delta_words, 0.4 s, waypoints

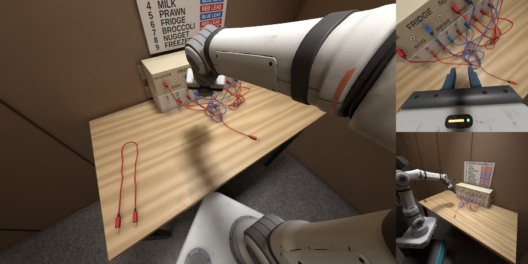R 29 298 427, 5 83 55, 99 0 -10, 29. Base. Head 26 52. Camera 491, 0 78 62, 100 0 0

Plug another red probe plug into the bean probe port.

R right 62 down 27 near 19 cw 35 tipright 1 B500500500 E500500
